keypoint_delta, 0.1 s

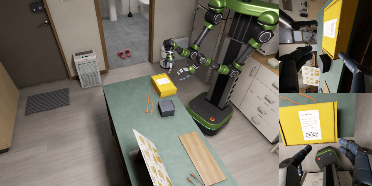R 238 1064 1434, -13 99 -5, -33 1 94, 71, tips 0 -45 146, 12 44 147, -12 43 147. L 345 1083 1341, -88 39 -25, 38 92 11, 69, tips 0 44 146, 12 -42 147, -12 -42 147. Base. Camera 2064, -1 69 72, 100 2 0

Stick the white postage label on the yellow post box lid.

R515472548473494493479497485t500500500i500499500m500500500 L499500500503505499499497498t500500500i500500500m500500500 B500500500
